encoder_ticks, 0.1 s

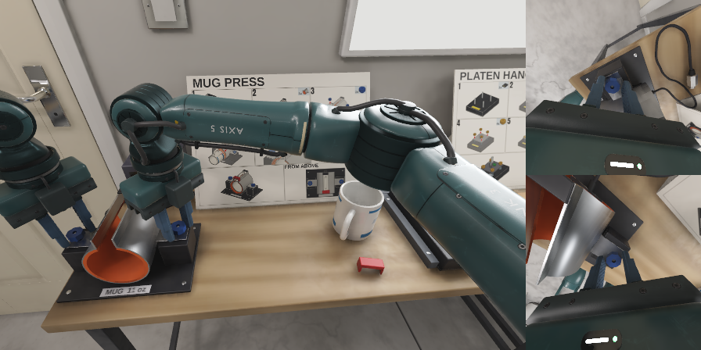R joints 95 -6 -87 74 -86 94 31, 426 115 80, -1 0 -100, 76 -65 -1, 31. L joints 93 62 -85 109 94 -96 -84, 430 289 79, 1 0 -100, 76 -65 1, 31. Torso joints 265. Base. Head -5 36. Camera 116 -8 409, 81 -7 -59, -9 -100 0
3125,1980,1061,2884,1072,3115,2395,31,3107,2757,1080,3292,3112,952,1096,31,265,0,0,2048,1990,2458

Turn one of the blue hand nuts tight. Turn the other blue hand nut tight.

3123,1978,1063,2885,1064,3118,2095,31,3100,2756,1088,3293,3108,947,1399,31,265,0,0,2048,1990,2458
